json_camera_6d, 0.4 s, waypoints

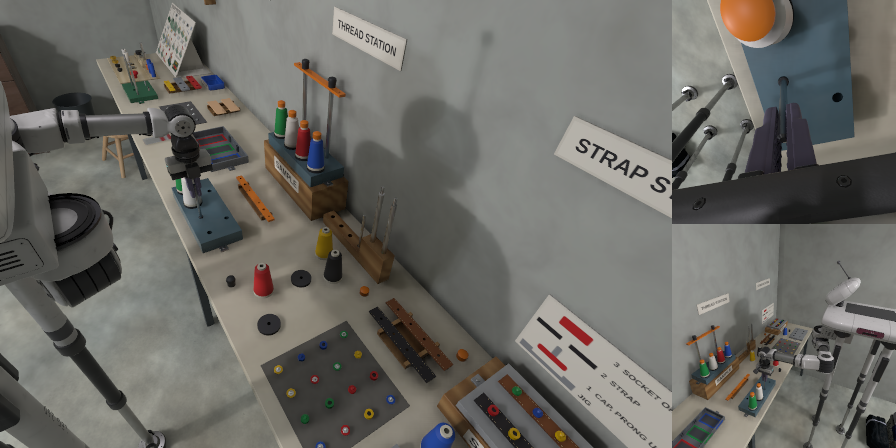R -410 -93 1096, -7 74 67, 84 -32 44, 7. Base. Camera 830, 8 -74 -67
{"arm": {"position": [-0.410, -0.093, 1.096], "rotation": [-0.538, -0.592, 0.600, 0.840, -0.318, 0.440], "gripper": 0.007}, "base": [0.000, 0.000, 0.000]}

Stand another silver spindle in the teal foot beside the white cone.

{"arm": {"position": [-0.410, -0.094, 1.095], "rotation": [-0.538, -0.592, 0.600, 0.840, -0.318, 0.440], "gripper": 0.026}, "base": [0.000, 0.000, 0.000]}
